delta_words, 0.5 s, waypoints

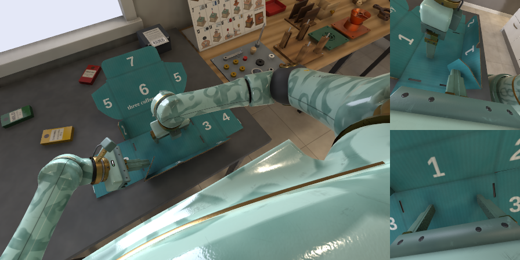R -86 595 315, -11 98 19, 87 0 49, 100. L -154 557 190, 68 65 34, 45 0 -89, 0. Base. Head -30 61. Camera 611, 0 88 48, 100 0 0

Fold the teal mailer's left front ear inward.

R down 10 tipaway 0 open 1 L left 1 up 3 near 3 tipaway 0 open 1 B500500500
